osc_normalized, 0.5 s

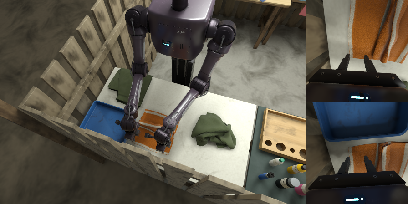R 564 -116 77, 0 0 -100, -100 1 0, 44. L 565 75 78, 0 0 -100, -100 0 0, 44. Base. Camera 808 211 1211, -39 -24 -89, -35 93 -9

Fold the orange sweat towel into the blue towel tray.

[0.047, 0.041, -0.219, 0.000, 0.000, 0.000, 0.28, 0.026, 0.035, -0.223, -0.001, 0.004, 0.000, 0.29, 0.000, 0.000, 0.000]
